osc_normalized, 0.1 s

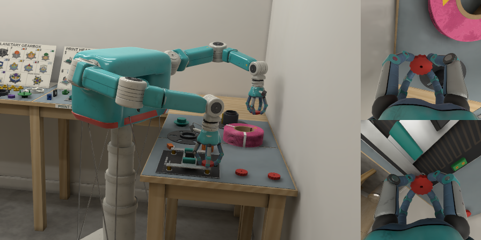R 535 -117 911, 0 0 -100, 83 56 0, 39, tips 0 -24 123, 27 0 122, 0 28 123, -26 0 123. L 432 499 970, 7 0 -100, 1 -100 0, 39, tips 0 26 122, 26 0 122, 0 -26 122, -26 0 122. Base. Camera 1240 -1338 1471, -54 79 -28, 81 58 6

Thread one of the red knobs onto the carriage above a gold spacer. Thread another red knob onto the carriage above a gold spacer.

[0.000, 0.000, 0.000, 0.000, 0.000, 0.000, 0.61, 0.000, 0.000, 0.000, 0.000, 0.000, 0.000, 0.000, 0.000, 0.000, 0.000, 0.000, 0.000, -0.025, -0.142, 0.000, -0.023, -0.041, 0.172, 0.62, 0.000, 0.000, 0.000, 0.003, 0.003, 0.007, 0.000, 0.000, 0.000, 0.000, 0.000, 0.000, 0.000, 0.000, 0.000]
